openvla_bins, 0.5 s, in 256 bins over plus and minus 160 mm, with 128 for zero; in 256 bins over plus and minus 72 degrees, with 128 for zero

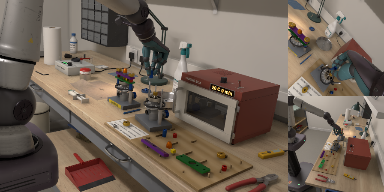R 27 -88 1091, -7 95 30, 66 -18 73, 5, tips 15 35 125, 24 55 125, 6 55 125, -10 43 56, -22 42 51. Base. Camera 456, 7 -95 -31

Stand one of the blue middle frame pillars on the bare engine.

126 129 140 128 125 127 0 128 128 128 128 128 128 128 128 128 128 128 128 128 128 128 128 128 128
